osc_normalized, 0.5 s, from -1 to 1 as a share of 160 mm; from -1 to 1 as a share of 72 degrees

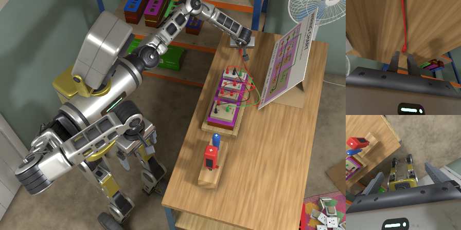R 330 -91 404, 0 0 -100, 0 -100 0, 110. L 131 753 40, -28 40 -87, -82 -57 0, 22. Base. Camera 878 -436 1505, -42 39 -82, 75 66 -7

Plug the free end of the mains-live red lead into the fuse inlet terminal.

[0.000, 0.000, 0.000, 0.000, 0.000, 0.000, -1.00, -0.003, 0.009, -0.144, 0.008, 0.005, 0.000, 0.60, 0.000, 0.000, 0.000]
